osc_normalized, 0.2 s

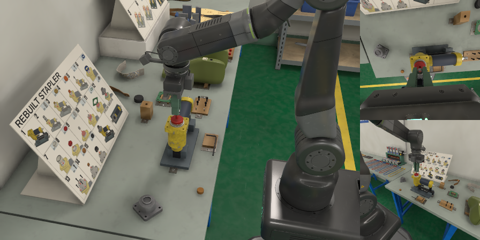R 449 -59 998, 0 0 -100, -1 -100 0, 13. Base. Camera 261 821 1673, 15 -77 -62, -98 -20 1

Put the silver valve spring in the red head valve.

[0.003, 0.000, -0.028, 0.000, 0.000, 0.000, 0.82, 0.000, 0.000, 0.000]
